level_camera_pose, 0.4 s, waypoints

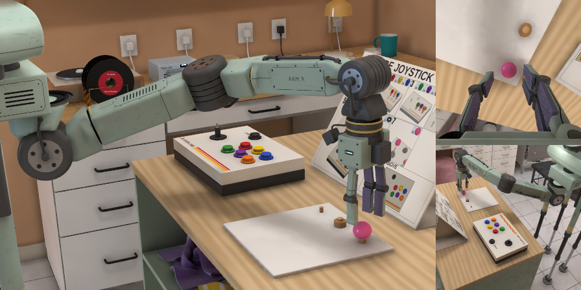R 238 528 1212, 0 100 0, 73 0 68, 51. Base. Camera 602, -1 31 95, 100 5 0
R560632553500600500573500568051 B500500500

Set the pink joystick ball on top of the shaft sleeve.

R560641553500600500573500568044
